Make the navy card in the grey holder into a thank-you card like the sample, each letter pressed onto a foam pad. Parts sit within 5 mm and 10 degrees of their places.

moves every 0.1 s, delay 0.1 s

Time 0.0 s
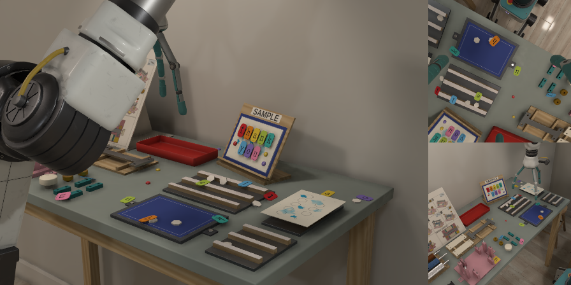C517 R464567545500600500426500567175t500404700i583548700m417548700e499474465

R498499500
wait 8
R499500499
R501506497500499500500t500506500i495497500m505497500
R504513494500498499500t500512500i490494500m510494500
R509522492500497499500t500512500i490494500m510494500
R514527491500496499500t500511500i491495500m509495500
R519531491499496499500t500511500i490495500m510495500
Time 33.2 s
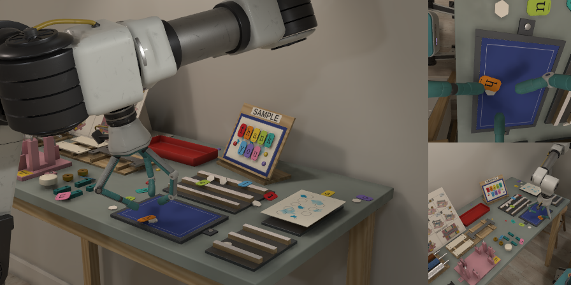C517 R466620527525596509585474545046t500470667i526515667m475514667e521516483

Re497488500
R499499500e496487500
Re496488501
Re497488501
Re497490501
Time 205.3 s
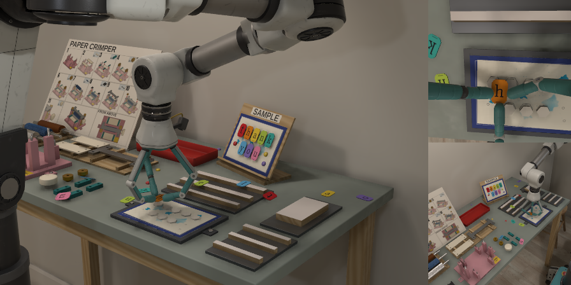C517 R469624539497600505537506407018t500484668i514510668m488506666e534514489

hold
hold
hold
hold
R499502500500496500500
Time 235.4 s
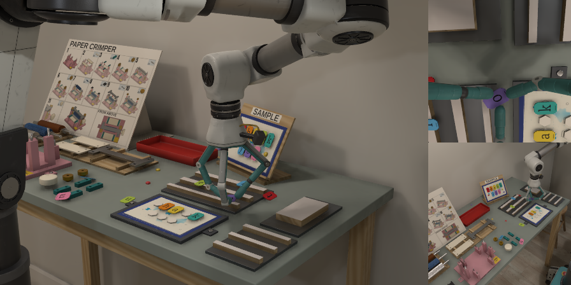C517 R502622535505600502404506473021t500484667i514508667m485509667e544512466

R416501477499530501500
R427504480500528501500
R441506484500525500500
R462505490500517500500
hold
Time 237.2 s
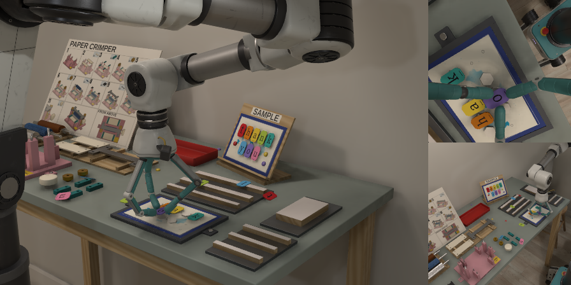C517 R470625526504600499401504516021t500484667i514508667m485509667e536521481

R499507501
R499504500e500500500
R499502499t500502499i498499499m502498498e501498499
Rt500501500i499500500m501499500
Rt500499500i501500500m499500500
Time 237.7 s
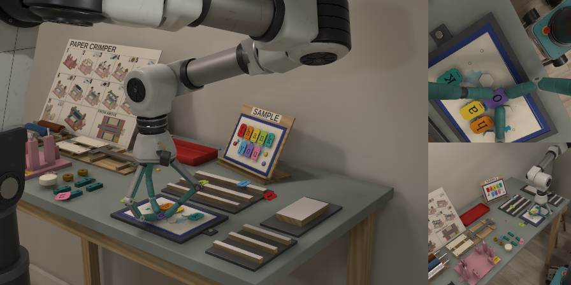C517 R470628526505600499402505517021t500484667i514508667m485509667e536523482

Rt500498500i501501500m499501500
Rt500497500i502501500m498501500
Rt500497500i503502500
hold
Rm499500500
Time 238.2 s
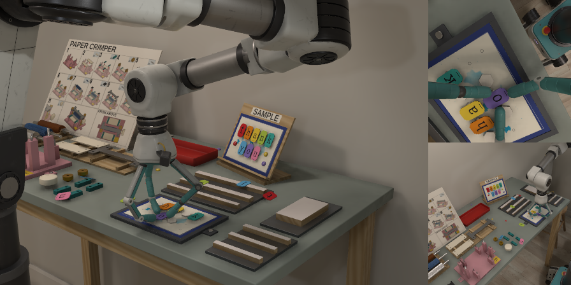C517 R470628526505600499402505517027t500480667i517510667m483510667e536522482

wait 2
R499497500
R499495500t500503500i498499500m502499500
R500494501t500508500i493496500m507496500
R501495502t500504500i497498500m503498500
R502497502t500502498i497498498m504498498
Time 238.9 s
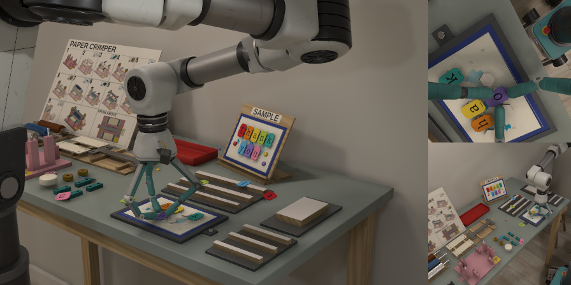C517 R470627526505600499402505517018t500485667i514508667m486508668e536522482

R502499503t500502500i499499500m502499500
R501501502t500504501i496498501m504498501
R500502501m503498501
R499504500t500503500i496498500m503498500
R499505500t500502499i498499499m502498499
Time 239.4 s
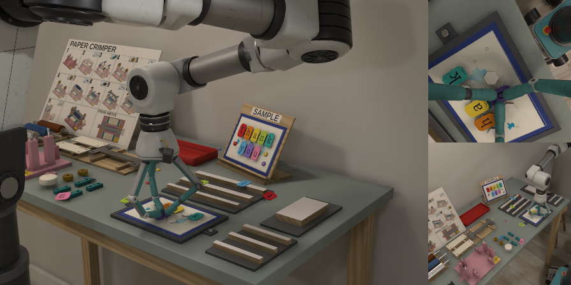C517 R471627527505600499402505517009t500489668i510506668m491506668e536522482

R499505500t500503498i497498498m504498498
R498504500t500501500i499499500m501499500
Rt500502500i498498499m502499499
R498503499i498499500
hold
hold
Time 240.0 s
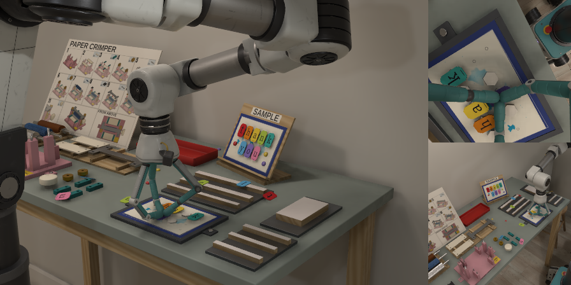C517 R471628527505600500402505517001t500493665i506503665m494503666e536522482

hold
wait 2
R498496499
R497490501
R491484509500499500500t500496501i503502501m498502501
R482480520500497500500t500490501i509505501m491505501
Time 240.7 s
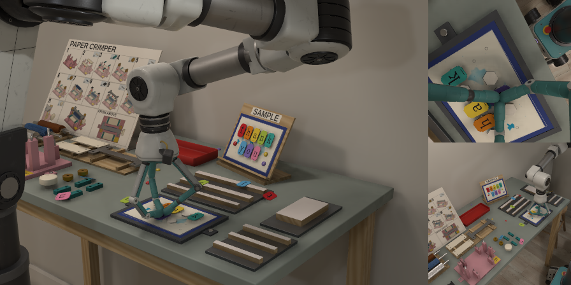C517 R471627528505600499402505517001t500493666i506503666m494503666e536522482

R471484534500494500500t500486501i513507501m487507501e480495535
R462490546500491500500t500489501i510506501m489506501e470499546
R457496551500489500500e464503549
R457499551500488500500e462504546
R462502544500490500500e465506538
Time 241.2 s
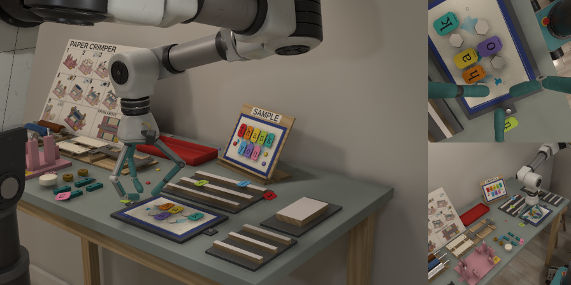C517 R459622543505600499400505507032t500478667i519511667m481511667e527521496

R470504535500493500500
R481504521
R490502510
R496500503
hold
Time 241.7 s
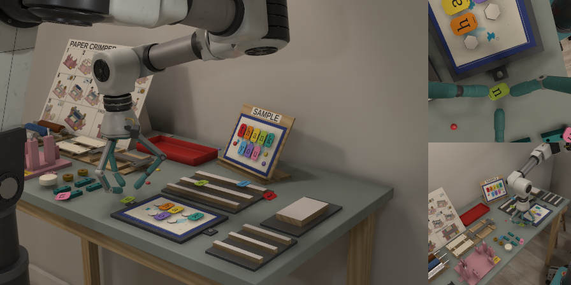C517 R449624554505600499400505499032t500477668i519511667m480511667e516523508

R499499500501500500500
hold
hold
R499507500
R498514500500501500500
